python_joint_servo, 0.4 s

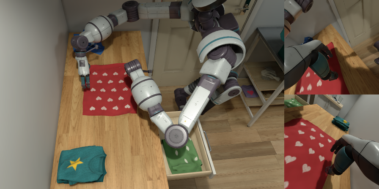R joints 105 21 -82 70 106 -63 -51, 821 64 880, -1 0 -100, -2 100 0, 69, tips 21 13 153, 30 102 154, 6 102 154. L joints 74 49 -55 127 79 -70 -21, 521 53 882, 1 0 -100, -7 100 0, 68, tips 21 -13 153, 30 -102 154, 5 -102 154. Torso joints 424. Base. Camera 595 1064 2019, -9 -61 -79, -100 7 5
right.servo_j([1.833, 0.373, -1.435, 1.213, 1.842, -1.100, -0.890])
right.gripper.move(0.069)
right.move_thumb(0.021, 0.013, 0.153)
right.move_index(0.030, 0.102, 0.154)
right.move_middle(0.006, 0.102, 0.154)
left.servo_j([1.289, 0.850, -0.962, 2.218, 1.378, -1.218, -0.359])
left.gripper.move(0.068)
left.move_thumb(0.021, -0.013, 0.153)
left.move_index(0.030, -0.102, 0.154)
left.move_middle(0.005, -0.102, 0.154)
torso.move(0.424)
base.move(0.000, 0.000, 0.000)

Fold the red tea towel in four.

right.servo_j([1.836, 0.337, -1.441, 1.195, 1.838, -1.087, -0.885])
right.move_middle(0.006, 0.102, 0.155)
left.servo_j([1.275, 0.903, -0.942, 2.223, 1.418, -1.208, -0.401])
left.move_thumb(0.021, -0.014, 0.153)
